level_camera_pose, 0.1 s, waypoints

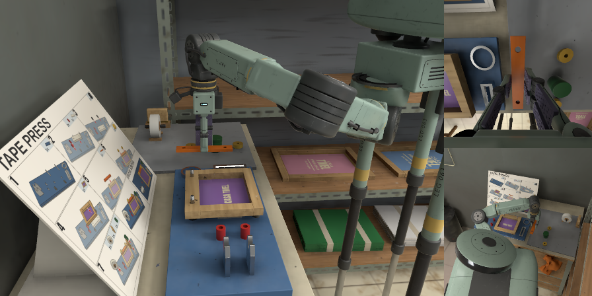R -48 384 868, -1 100 0, -5 0 100, 23. Base. Camera 1311, 0 42 91, 100 0 0
R488596467499600500495500600023 B500500500

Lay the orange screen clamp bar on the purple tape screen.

R488590464492600499503501600011
